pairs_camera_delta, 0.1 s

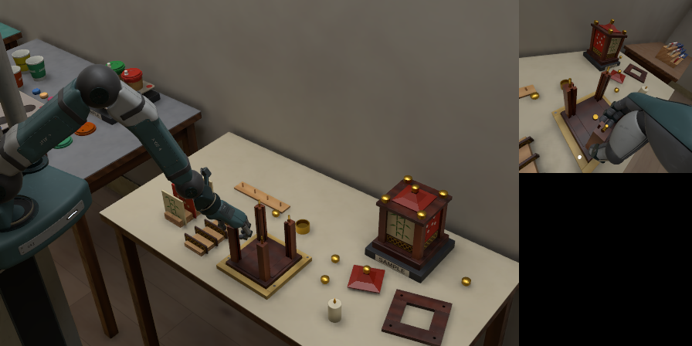R -74 161 1856, -3 53 85, 94 31 -16, 40, tips 15 19 124, 24 74 126, 6 75 125. Base. Camera 1361, -7 -81 -59

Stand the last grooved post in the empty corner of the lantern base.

position x=+0 y=-1 z=+0 rotation rx=-7.6 ry=-6.9 rz=-11.8 grip=+1 thumb thumb_x=+0 thumb_y=-1 thumb_z=+0 index index_x=+0 index_y=+0 index_z=+0 middle middle_x=+0 middle_y=+1 middle_z=+0 | base forward=+0 left=+0 turn_left=+0.0
